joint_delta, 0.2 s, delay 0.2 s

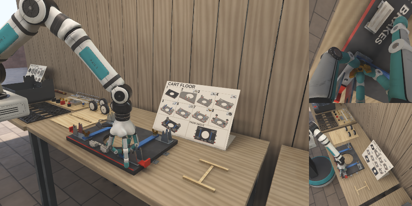R joints 58 45 97 0 39 -38, 355 -472 38, -1 1 -100, 94 -34 -1, 12, tips 0 -15 132, 98 -31 142, 8 11 132, -8 11 132, -88 -29 145. Torso joints 693. Base. Camera -150 -1007 464, 77 57 -28, 60 -80 1

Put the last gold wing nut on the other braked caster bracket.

R500486502500512500502t500499500i500500500m500501500r500501500l500500500
